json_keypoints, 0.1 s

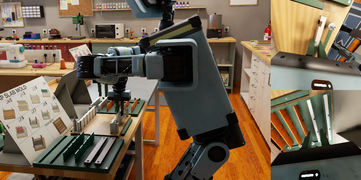R 496 -297 77, 1 1 -100, 100 -1 1, 26. L 338 -79 44, 0 0 -100, -100 0 0, 11. Base. Camera -27 1306 555, 19 -95 -26, -98 -19 -2
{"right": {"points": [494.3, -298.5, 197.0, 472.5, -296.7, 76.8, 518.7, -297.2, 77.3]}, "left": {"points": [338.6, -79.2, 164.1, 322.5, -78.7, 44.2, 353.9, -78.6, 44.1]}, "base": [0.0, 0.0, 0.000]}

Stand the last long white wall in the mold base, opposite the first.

{"right": {"points": [494.3, -298.6, 197.0, 472.5, -296.8, 76.8, 518.7, -297.3, 77.3]}, "left": {"points": [338.7, -79.4, 160.1, 328.0, -78.7, 40.2, 348.4, -78.6, 40.1]}}
